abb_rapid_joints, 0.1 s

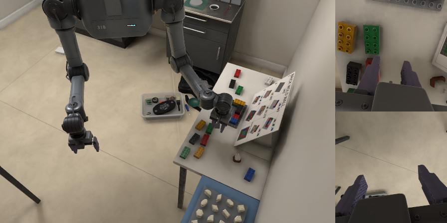R joints 7 0 -6 94 2 -101 4, 469 -206 119, 0 0 -100, 0 -100 0, 94. L joints 2 6 20 91 46 -97 77, 379 463 81, 0 0 -100, 60 80 0, 40. Torso joints 660. Base. Camera 1117 143 1193, -62 5 -79, 9 100 -1
T_ROB_R: MoveAbsJ [6.6,-0.3,-6.0,94.4,1.8,-101.0,4.2], vmax, fine, tool0;
T_ROB_R: g_MoveTo 94.0;
T_ROB_L: MoveAbsJ [2.0,6.0,19.9,90.8,46.1,-96.7,77.1], vmax, fine, tool0;
T_ROB_L: g_MoveTo 40.3;
Set_torso [659.7];
Set_base [0.0,0.0,0.0];

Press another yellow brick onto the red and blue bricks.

T_ROB_R: MoveAbsJ [6.6,-0.3,-5.9,94.4,1.8,-101.0,4.2], vmax, fine, tool0;
T_ROB_L: MoveAbsJ [5.8,5.7,12.1,87.0,47.6,-95.9,82.3], vmax, fine, tool0;
Set_base [-0.1,-0.2,0.0];
